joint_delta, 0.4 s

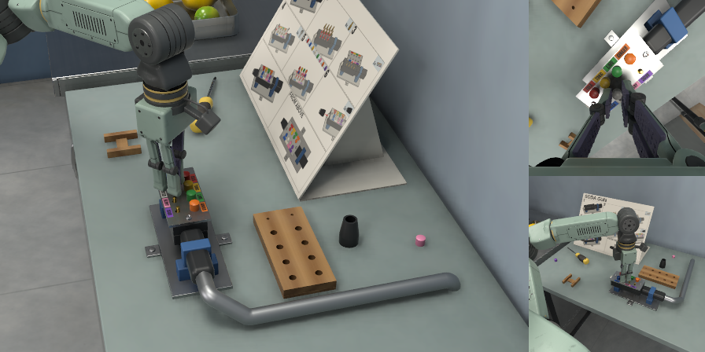R joints -59 114 72 109 61 98 -13, 644 -19 98, 0 0 -100, -69 -72 0, 14. Torso joints 582. Camera 521 -1103 905, 19 78 -60, 97 -24 0

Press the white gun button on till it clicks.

R500504494494495505502486
